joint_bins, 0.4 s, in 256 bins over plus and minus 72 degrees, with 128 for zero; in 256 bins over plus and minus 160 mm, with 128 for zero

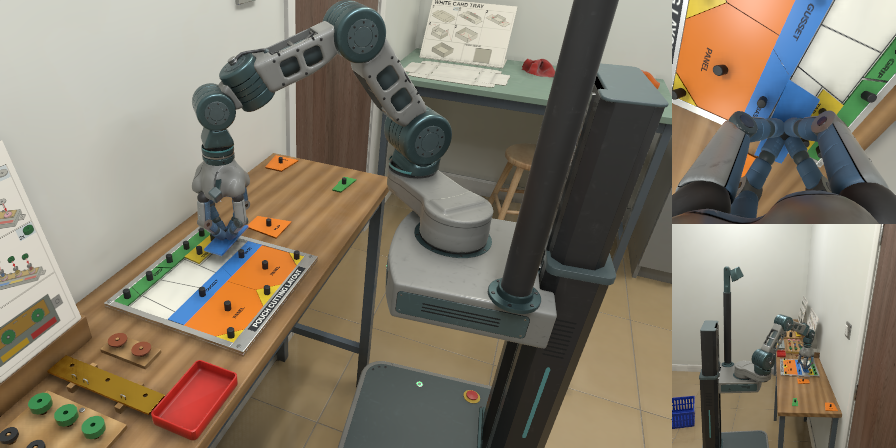R joints 48 -84 29 93 0 59 59, 510 125 59, -1 0 -100, 92 -39 -1, 6, tips 0 -12 156, 12 0 157, 0 14 157, -13 0 156. Torso joints 537. Base. Camera 66 929 634, 22 -82 -53, -96 -27 3

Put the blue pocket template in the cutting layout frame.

125 128 133 128 129 124 134 0 128 128 128 128 128 128 128 128 128 128 128 128 128 128 128 128
